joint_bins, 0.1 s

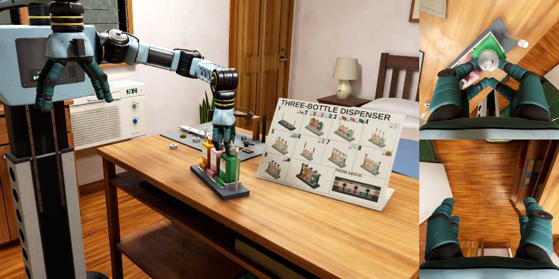R joints 115 21 -101 64 -69 99 133, 555 -125 383, 0 0 -100, 0 100 0, 112, tips 19 -66 131, 19 66 131, -19 66 131, -19 -66 131. L joints 55 64 -59 93 -105 90 -33, 486 373 145, 0 0 -100, 53 -85 0, 23, tips 18 18 130, 19 -20 131, -19 -4 126, -19 5 125. Torso joints 795. Base. Camera 1315 -444 548, -70 64 -31, 67 74 1

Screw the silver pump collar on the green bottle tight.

128 128 128 128 128 128 128 255 128 128 128 128 128 128 128 128 128 128 128 128 128 130 127 128 129 127 98 18 128 128 128 128 128 128 128 128 128 128 128 128 128 128 128 128
